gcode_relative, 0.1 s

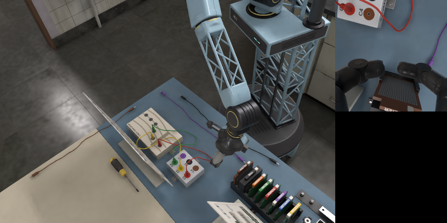R 542 543 124, 20 -11 -97, -86 -50 -12, 18, tips 0 -22 157, 30 124 157, 0 19 160, -30 125 157. Base. Camera 817 1086 1157, -12 -63 -77, -93 34 -13

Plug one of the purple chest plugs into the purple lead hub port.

G91 G1 X-7.9 Y-2.0 Z-2.4 A3.0 B2.4 C-0.9 S18.1
